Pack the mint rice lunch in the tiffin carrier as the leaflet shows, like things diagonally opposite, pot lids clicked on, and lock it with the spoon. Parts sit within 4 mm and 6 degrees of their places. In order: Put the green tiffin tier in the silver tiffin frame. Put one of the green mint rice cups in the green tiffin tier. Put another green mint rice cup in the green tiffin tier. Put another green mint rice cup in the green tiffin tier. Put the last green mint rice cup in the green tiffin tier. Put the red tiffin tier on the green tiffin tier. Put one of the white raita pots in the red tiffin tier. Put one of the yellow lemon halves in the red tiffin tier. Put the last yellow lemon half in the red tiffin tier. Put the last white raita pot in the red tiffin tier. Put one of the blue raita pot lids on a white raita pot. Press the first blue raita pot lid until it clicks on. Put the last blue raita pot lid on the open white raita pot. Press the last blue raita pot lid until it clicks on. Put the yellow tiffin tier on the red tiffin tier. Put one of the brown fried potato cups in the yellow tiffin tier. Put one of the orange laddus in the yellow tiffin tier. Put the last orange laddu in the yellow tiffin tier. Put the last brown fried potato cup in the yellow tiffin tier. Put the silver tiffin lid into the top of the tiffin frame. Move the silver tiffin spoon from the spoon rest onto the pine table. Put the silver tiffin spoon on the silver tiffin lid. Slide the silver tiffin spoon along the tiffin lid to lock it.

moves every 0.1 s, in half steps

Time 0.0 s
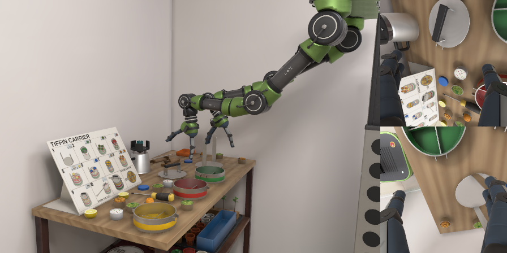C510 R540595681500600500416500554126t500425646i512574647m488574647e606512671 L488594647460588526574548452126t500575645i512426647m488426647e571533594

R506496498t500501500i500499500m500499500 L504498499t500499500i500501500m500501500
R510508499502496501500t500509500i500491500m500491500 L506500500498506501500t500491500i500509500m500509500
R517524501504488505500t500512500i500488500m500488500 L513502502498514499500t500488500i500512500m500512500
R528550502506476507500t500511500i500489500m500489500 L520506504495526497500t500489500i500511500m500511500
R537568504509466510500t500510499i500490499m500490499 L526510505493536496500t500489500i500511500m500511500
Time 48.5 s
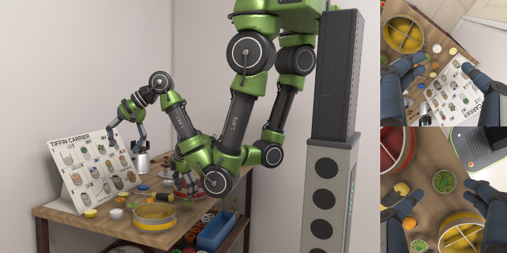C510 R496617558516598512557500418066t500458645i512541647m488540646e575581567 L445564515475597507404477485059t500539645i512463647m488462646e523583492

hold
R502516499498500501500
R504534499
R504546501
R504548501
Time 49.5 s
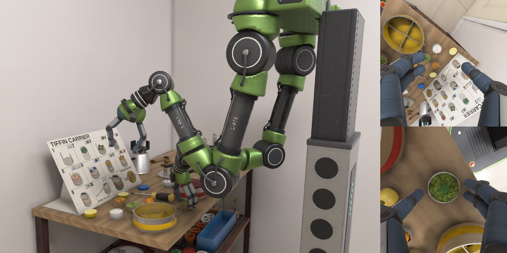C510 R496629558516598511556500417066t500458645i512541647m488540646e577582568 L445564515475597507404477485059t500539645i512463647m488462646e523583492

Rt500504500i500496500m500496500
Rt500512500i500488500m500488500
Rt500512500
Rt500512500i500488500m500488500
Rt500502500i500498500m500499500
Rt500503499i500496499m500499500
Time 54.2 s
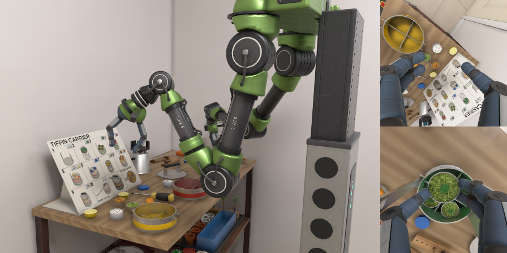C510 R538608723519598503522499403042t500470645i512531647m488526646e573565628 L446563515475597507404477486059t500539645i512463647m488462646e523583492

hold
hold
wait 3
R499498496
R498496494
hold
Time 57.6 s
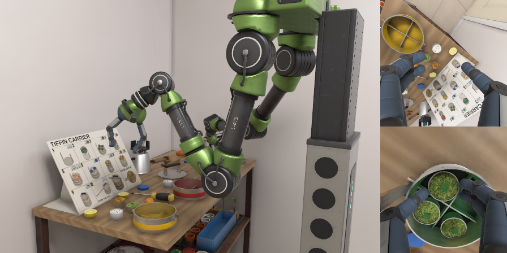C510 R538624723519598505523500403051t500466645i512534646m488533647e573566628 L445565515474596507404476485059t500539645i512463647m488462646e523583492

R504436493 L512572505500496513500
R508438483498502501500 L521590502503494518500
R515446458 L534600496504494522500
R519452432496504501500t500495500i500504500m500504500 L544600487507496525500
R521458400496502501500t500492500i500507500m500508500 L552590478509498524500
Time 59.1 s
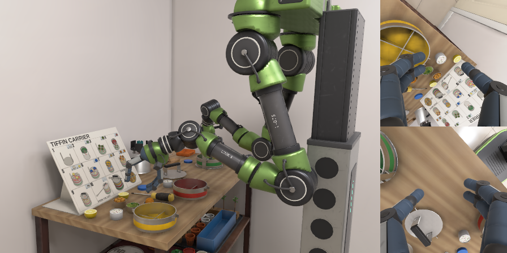C510 R527602662518598500537493407066t500458645i512541646m488541647e582582595 L458594511452587514413456478059t500539645i512462647m488462646e572579467

R430492370494478500500
R427496373494476502500
R423498375494476502500
R421500375496474501500
R420502378496474501500
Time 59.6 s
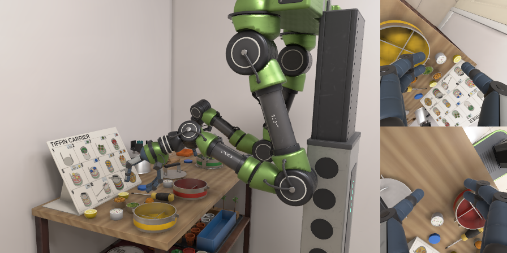C510 R511601637518598501553491415066t500458645i512541646m488541647e580583588 L458594511452587514413456478059t500539645i512462647m488462646e572579467

R418504378496474501500
R419508380494474502500
R417510381494472502500
R417512383496470501500
R415512383496470501500
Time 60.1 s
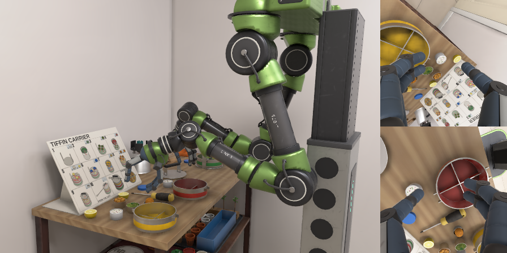C510 R493603613518598502568489428066t500458645i512541646m488541647e574581583 L458594511452587514413456478059t500539645i512462647m488462646e572579467

R415514383496470501500
R413514384497470503500
R415518383497470503500
R416520385496468501500
R416522385494468502500
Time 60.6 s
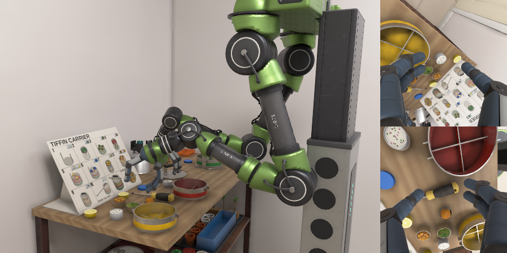C510 R475607589517599504582488444066t500458645i512541646m488541647e563578578 L458594511452587514413456478059t500539645i512462647m488462646e572579467

R414522386494468502500
R416524385495468504500
R416526385497468503500
R418528386497466503500
R420528390497468503500
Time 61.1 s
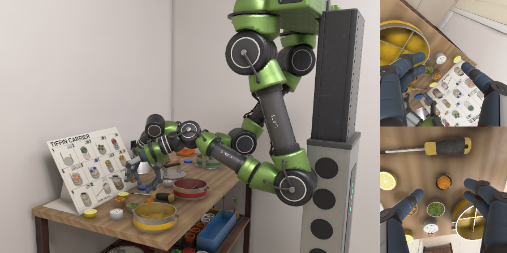C510 R457612566515599505593487465066t500458645i512541646m488541647e550571570 L458594510452587514413456478059t500539645i512462647m488462646e572579467

R423528395496468501500
R437524412496474501500
R451518433496478501500
R474512460
R488504481
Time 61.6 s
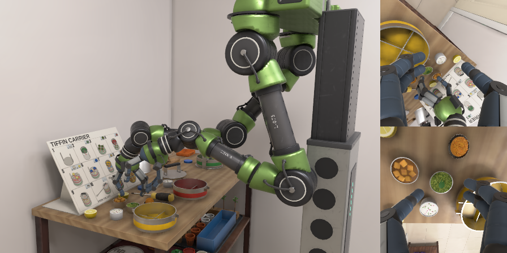C510 R445617551515599506597487481066t500458645i512541646m488541647e539561563 L457594510452587514413456478059t500539645i512462647m488462646e572579467

hold
hold
hold
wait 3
R506498505
hold
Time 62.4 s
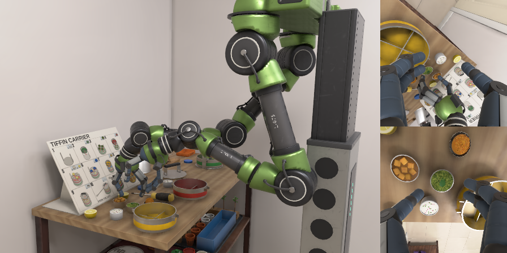C510 R445617550514599505597487481066t500458645i512541646m488541647e539561563 L458594510452587514413456478059t500539645i512462647m488462646e572579467

hold
hold
R502500501
hold
hold
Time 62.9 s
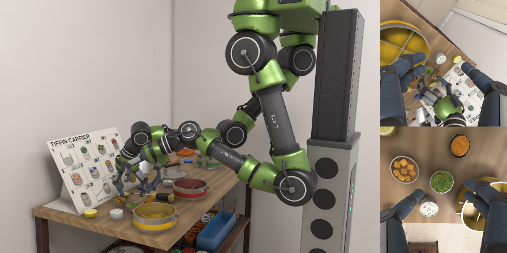C510 R445617551514599505597487481066t500458645i512541646m488541647e539561563 L458594510452587514413456478059t500539645i512462647m488462646e572579467

R502516499
R504534499501500502500
R504548499
R506552498
R504548499
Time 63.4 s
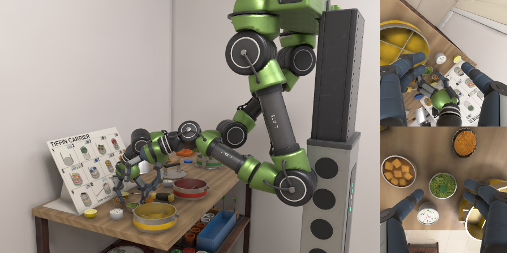C510 R445625551514599506597488481066t500458645i512541646m488541647e539561563 L458594510452587514413456478059t500539645i512462647m488462646e572579467

R502542499
R502526499
hold
R502502501
Rt500504500i500496500m500496500
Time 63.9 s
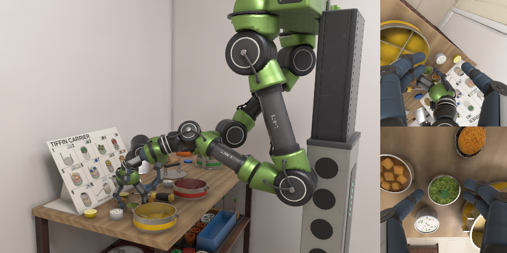C510 R445629550513599506597488481065t500458645i512541646m488541647e539561563 L458594510452587514413456478059t500539645i512462647m488462646e572579467

Rt500512500i500488500m500488500
Rt500512500i500488500m500488500
Rt500512500i500488500m500488500
Rt500501500i500499500m500499500
Rt500503499i500498499m500499499
Rt500507498i500495499m500497499
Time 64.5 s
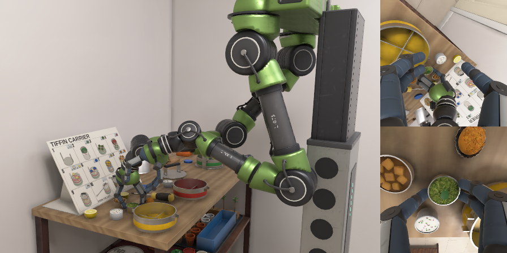C510 R445629551513599506597488481045t500468646i512531647m488530647e539561563 L458594510452587514413456478059t500539645i512462647m488462646e572579467

Rt500508498i500493499m500495499
Rt500509498i500492499m500493499
hold
hold
R502476501
R506454505500502500500
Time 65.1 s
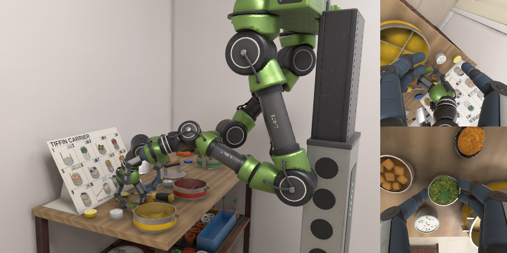C510 R445628551513599506597488481043t500470645i512531646m488529646e539561563 L458594510452587514413456478059t500539645i512462647m488462646e572579467

R521430521500510500500
R542422542500522500500
R564426569500534500500
R580438587500542500500
R590452601499546498500
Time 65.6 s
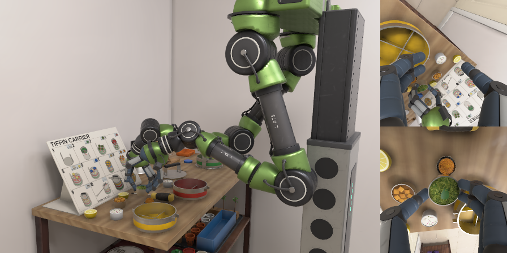C510 R455614561513599503592489463043t500470645i512531646m488529646e547568567 L458594510453587514413456478059t500539645i512462647m488462646e572579467

R595464603499548498500
R596472607501550498500
R596480607501550498500
R597484609501550498500
R597486611499548498500
